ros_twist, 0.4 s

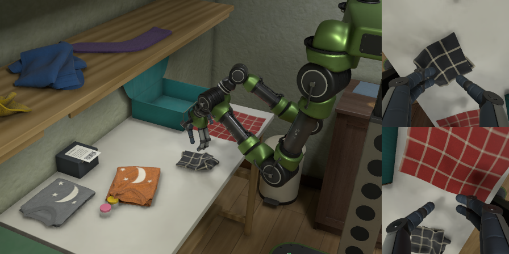R 543 -114 84, 0 -1 -100, -90 -44 0, 40, tips 0 -29 145, 12 28 146, -12 28 146. L 539 95 84, 0 0 -100, 90 -44 0, 39, tips 0 29 145, 12 -27 147, -12 -28 147. Base. Camera -132 1494 1040, 39 -78 -49, -89 -46 3

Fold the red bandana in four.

right_twist: {linear: {x: 0.000, y: -0.001, z: 0.000}, angular: {x: 0.01, y: 0.00, z: 0.00}}
right_gripper: {position: 0.040}
right_thumb: {thumb_x: 0.000, thumb_y: 0.000, thumb_z: 0.000}
right_index: {index_x: 0.000, index_y: 0.000, index_z: 0.000}
right_middle: {middle_x: 0.000, middle_y: 0.000, middle_z: 0.000}
left_twist: {linear: {x: -0.001, y: 0.000, z: 0.001}, angular: {x: 0.00, y: 0.00, z: 0.00}}
left_gripper: {position: 0.039}
left_thumb: {thumb_x: 0.000, thumb_y: 0.000, thumb_z: 0.000}
left_index: {index_x: 0.000, index_y: 0.000, index_z: 0.000}
left_middle: {middle_x: 0.000, middle_y: 0.000, middle_z: 0.000}
cmd_vel: {linear: {x: 0.007, y: -0.269}, angular: {z: 0.016}}
